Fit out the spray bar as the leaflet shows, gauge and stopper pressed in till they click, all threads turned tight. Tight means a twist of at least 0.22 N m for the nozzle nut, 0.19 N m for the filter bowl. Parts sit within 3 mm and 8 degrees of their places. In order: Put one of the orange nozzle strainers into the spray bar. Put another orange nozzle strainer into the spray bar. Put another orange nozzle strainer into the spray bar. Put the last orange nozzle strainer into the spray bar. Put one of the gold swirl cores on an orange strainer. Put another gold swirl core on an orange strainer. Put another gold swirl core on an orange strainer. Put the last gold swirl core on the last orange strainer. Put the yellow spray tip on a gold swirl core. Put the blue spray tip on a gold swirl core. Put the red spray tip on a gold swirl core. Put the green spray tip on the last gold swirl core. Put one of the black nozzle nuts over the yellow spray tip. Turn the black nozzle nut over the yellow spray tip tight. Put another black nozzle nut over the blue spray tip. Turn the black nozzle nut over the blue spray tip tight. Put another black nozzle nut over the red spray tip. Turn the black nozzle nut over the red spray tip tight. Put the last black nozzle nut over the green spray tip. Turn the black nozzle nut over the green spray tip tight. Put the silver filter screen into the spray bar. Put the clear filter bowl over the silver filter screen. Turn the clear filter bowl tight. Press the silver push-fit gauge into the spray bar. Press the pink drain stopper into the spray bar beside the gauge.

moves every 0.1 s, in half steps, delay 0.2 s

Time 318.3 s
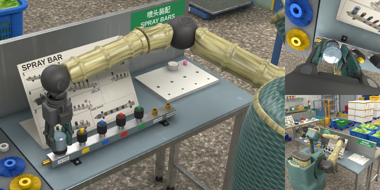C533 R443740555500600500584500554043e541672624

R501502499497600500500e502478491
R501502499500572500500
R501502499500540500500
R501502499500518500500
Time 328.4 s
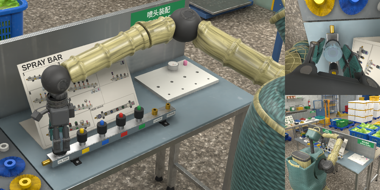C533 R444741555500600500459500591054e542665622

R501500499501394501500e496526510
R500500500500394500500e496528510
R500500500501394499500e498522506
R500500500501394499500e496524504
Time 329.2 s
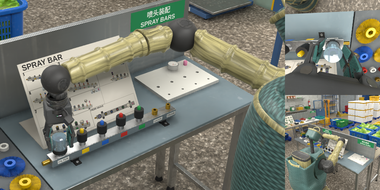C533 R443741555500600500409500459054e540676626

R500498500501394499500
R500502500501406499500e499516501
R501500499500436500500
R501500499500466500500
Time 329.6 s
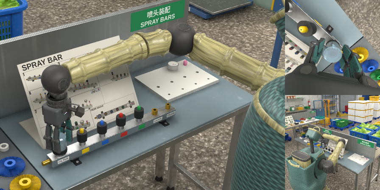C533 R443741555500600500465500406054e540680627

R500498500500486500500
hold
hold
R500500500500500500484
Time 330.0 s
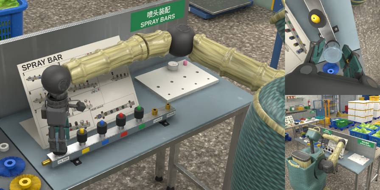C533 R444741555500600500497500400054e540681627

hold
hold
hold
R500500500500510500500e499506501
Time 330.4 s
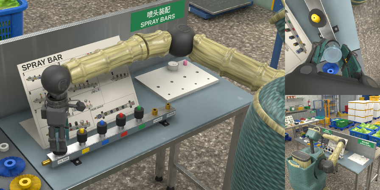C533 R443741555500600500497500400043e540681627

R500500500500534500493
R500500500500560500504e501492499
R500500500500584500500
R501500501500598500500e503482497
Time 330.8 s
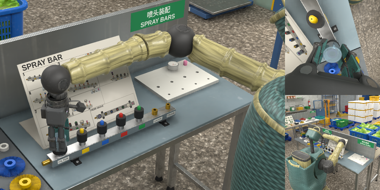C533 R443741555500600500487500401042e540681627

R501500501500604500500e504482498
R501500501500606500500e503482497
R501500501501606501500e503482497
R501500501501606501500
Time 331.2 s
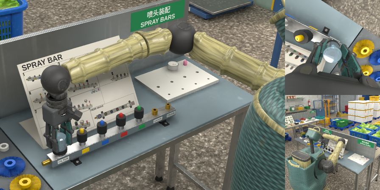C533 R443741555500600500427500432042e540678626

R501500501500606503500e505476497
R501500501500606503500
R503500503501606501500e505474494
R503498503501604501500
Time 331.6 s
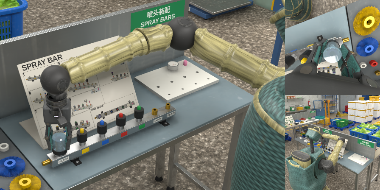C533 R443741555500600500400500503042e540674625

R503498503501604501500e505474494
R503498503501606501500
R503498503501606501500e506468490
R504498501501606501500
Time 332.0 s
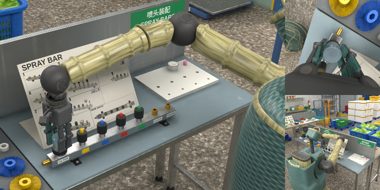C533 R443741555500600500431501573042e541668623

R504498501501606501500e506466487
R504498501501606501500
R504498501500606500500e506466484
R504498501500608500500e506466481
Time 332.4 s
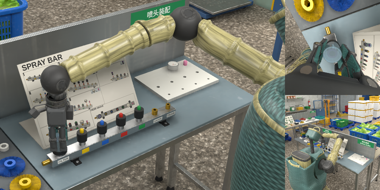C533 R443741555500600500503500600042e542662620

R503498500500610500500e506464478
R503498500501610501500
R503498500501612501500e508458473
R503498500500612500500
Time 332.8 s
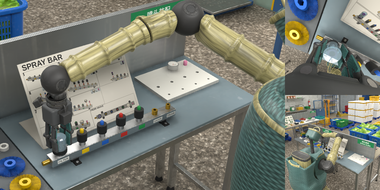C533 R443741555500600500574500567042e543655616

R503498500500610500500e508458467
R503498500501610501500e508458464
R503498500501594501500
R501498501501562501500
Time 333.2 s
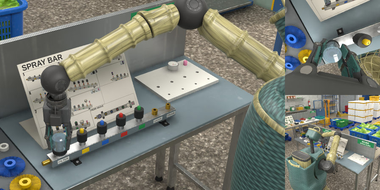C533 R443741555500600500600499492042e544646609

R501498501501530501500
hold
R500496500501502501500
hold
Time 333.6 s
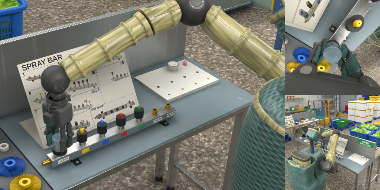C533 R443741555501600500584499446042e545641604

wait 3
R500494500
Re502500504
hold
hold
R500494500501500501512
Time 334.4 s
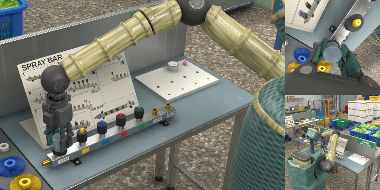C533 R443741555501600500583499445042e545641604

hold
hold
hold
R501502499500496500500
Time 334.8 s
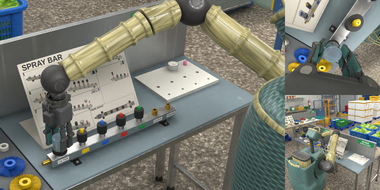C533 R443740555500600500583500445054e545641604

R501500499500476500500
R501500501500448500500e497518521
R501500501500420500500
R500502500500402500500e495538536
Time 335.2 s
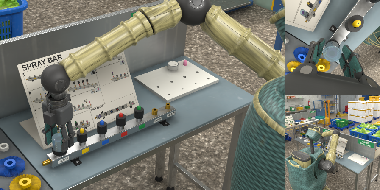C533 R443740555500600500587500451054e545641605

R500500500501392499500e494544537
R500500500501390499500
R500500500500390500500e493538529
R500500497500390500500e493542529
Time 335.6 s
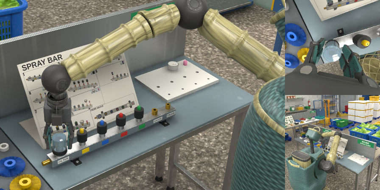C533 R443740555500600500599500517054e544649612

R500502500501390499500
R500500500501390499500e494538522
R501500499500392500500
R500500500500394500500e497534519
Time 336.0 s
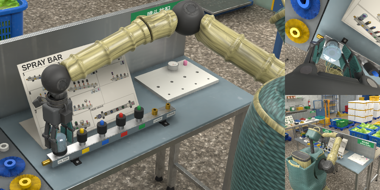C533 R443740555500600500554500584054e543656617

R500500500500394500500
R501500499501396499500e495534514
R501500499501396499500
R500502500500394500500e495530512
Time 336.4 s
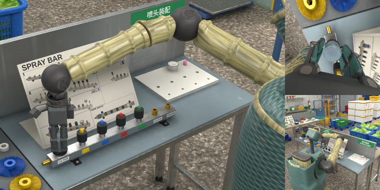C533 R443740555500600500478500598054e542664621

R500500500500394500500e498528511
R500500500500396500500e498524509
R500500500501396501500e496524507
R501500499500396500500
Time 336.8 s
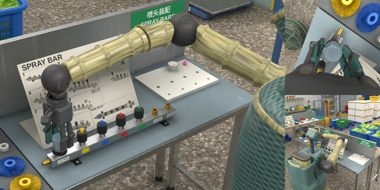C533 R443740555500600500416500554054e541670624

R500500500501394499500e496524504
R500498500501394499500
R501500499500396500500e498522506
R500500500500396500500e498524506
